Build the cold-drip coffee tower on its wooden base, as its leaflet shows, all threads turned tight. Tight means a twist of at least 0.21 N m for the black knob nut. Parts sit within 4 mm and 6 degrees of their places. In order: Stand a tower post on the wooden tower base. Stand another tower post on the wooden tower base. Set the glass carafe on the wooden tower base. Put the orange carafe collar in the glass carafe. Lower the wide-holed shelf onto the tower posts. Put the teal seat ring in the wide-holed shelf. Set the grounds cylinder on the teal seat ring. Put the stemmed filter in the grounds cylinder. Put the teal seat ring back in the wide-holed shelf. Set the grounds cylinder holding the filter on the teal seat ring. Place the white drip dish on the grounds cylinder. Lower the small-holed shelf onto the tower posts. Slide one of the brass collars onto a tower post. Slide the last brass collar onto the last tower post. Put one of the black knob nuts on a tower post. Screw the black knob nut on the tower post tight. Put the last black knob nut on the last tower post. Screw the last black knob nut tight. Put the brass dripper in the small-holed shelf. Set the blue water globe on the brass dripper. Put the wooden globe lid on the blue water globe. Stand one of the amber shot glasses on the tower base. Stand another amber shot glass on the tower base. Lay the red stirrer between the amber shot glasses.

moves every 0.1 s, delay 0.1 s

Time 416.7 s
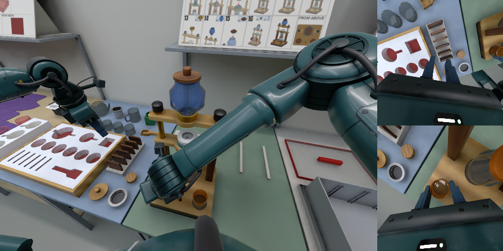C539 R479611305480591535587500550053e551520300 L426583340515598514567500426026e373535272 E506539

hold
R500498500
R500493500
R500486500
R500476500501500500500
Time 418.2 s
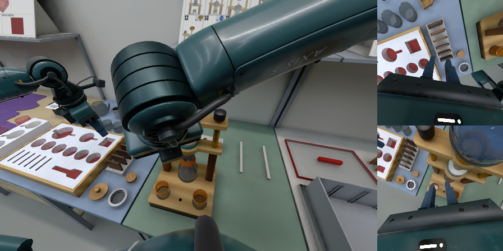C539 R493558303494587550596491527024e568491283 L426582340515598514567500426026e373535272 E506539

R547477493497509501500
R552489492497509501500e549500481
R555498494497510501500e550506480
R556505499497510501500e550514481
R554511506496510501500e548521483
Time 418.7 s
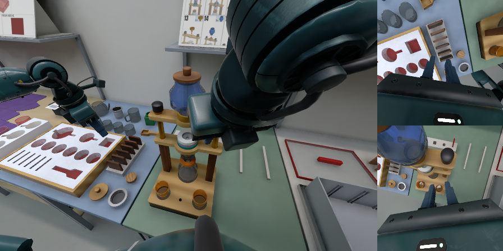C539 R523553300500589546599495509024e594493273 L426583340515598514567500426026e373535272 E506539

R550517516496510501500e541525487
R544522524496510501500
R536525532496511501500
R529528537496511501500
R521530541496511501500
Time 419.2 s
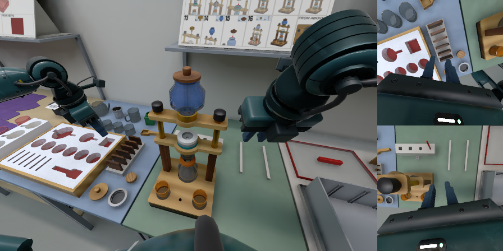C539 R542564313505592538600498492024e610506270 L426582340515598514567500426026e373535272 E506539

R516531543496510502500
R511531545496510502500e490514520
R508530546496511502500
R502529547496511501500
R495527547496511501500
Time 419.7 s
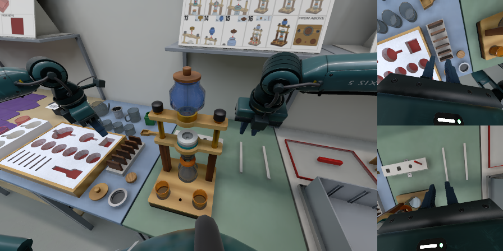C539 R547581339509596527596500471024e605515281 L426582340515598514567500426026e373535272 E506539

R484523545496512502500
R475519542497512502500
R470516537498511502500
R470514530498509501500
R478512519499507501500
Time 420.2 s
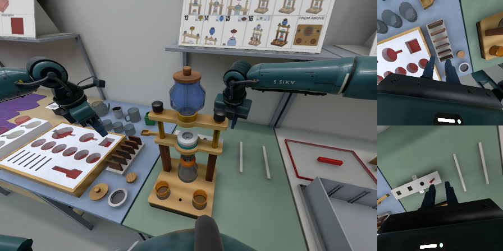C539 R535590358511598519588499453024e584523297 L426583340515598514567500426026e373535272 E506539

R487510510500504501500
R495506505
R498503502
R499501500500500500500
hold
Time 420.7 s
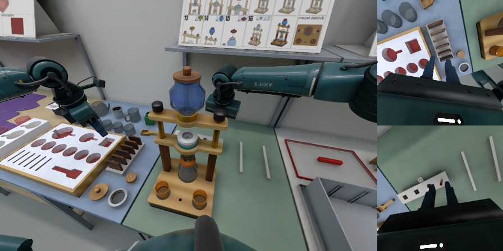C539 R533593360511598518587500450024e580525299 L426583340515598514567500426026e373535272 E506539

hold
R500501500
R500505500499501500500
R500511500
R500518500499501500500
R500522500
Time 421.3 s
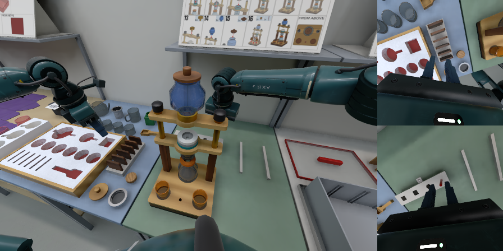C539 R533597360511598517586499449024e579528299 L426583340515598514567500426026e373535272 E506539

R500520500
R500513500
hold
R500501500
hold
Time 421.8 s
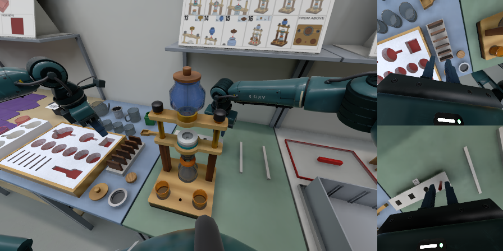C539 R533603360511598517586499449024e579531300 L426583340515598514567500426026e373535272 E506539

R500500500500500500476
hold
hold
hold
hold
hold
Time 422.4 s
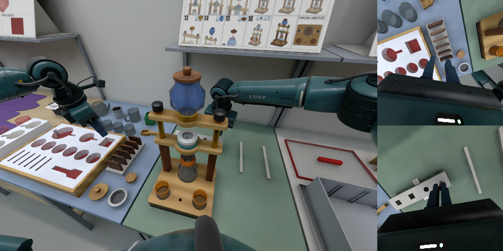C539 R533603360511598517586499449006e579531300 L426583340515598514567500426026e373535272 E506539

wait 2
R500494500
R500488500e500490498
R500483500
R500482500
R501480500
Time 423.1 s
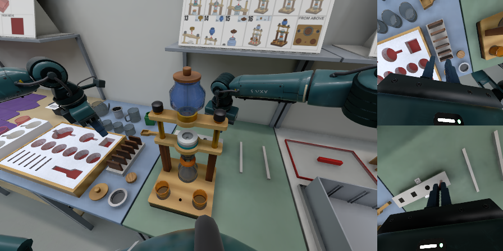C539 R533597360511598517586499449006e579527299 L426583340515598514567500426026e373535272 E506539

R502479498500501500500
R505479491500502500500
R510482482500503500500
R519490470500504501500
R525500460499504501500
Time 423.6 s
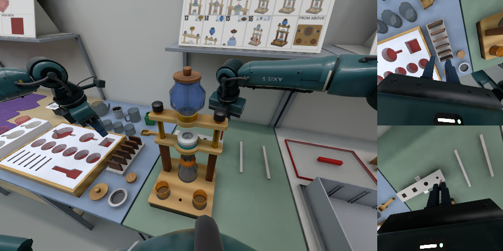C539 R539588350511598517583500445007e587520295 L426583340515598514567500426026e373535272 E506539

R527508455499504500500
R527511454499504500500
R524510451499505500500
R519505449499505500500e529495475
R510496449499505500500e522492477
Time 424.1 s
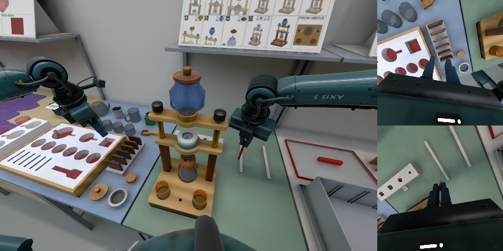C539 R550591327512598516579500439007e606519282 L426583340515598514567500426026e373535272 E506539

R501486450499505500500e515488480
R492476454499504500500e506483485
R485468459499504500500
R479464464499505500500
R474463469499505500500
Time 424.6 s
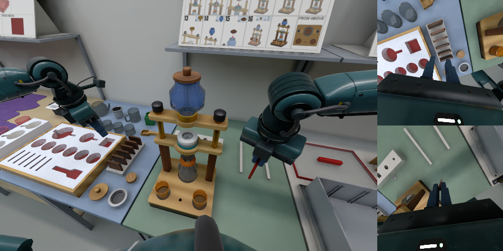C539 R544576302513598515573501432007e608509274 L426583340515598514567500426026e373535272 E506539

R469465472499505500500
R464469475499505500500
R458479480500505500500e460472510
R453490486500504500500e453477514
R451506495499504500500e449488520
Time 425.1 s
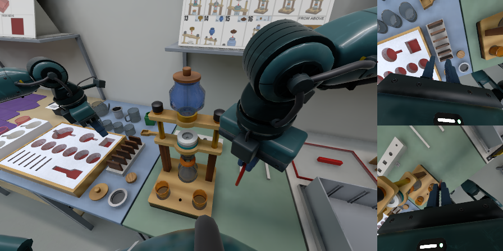C539 R523564292515598514567500426007e590495278 L426583340515598514567500426026e373535272 E506539

R452520503499504501500
R456530508500504501500
R459534511500504501500
R462536512500504501500
R466535511501504501500
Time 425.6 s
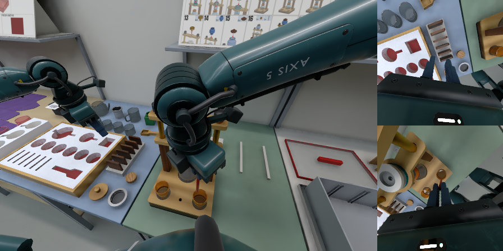C539 R503579296516598512562499421007e563499290 L426582340515598514567500426026e373535272 E506539

R475530508501503500500
R484524506500502500500
R492518504500502501500
R497513502
R500507500
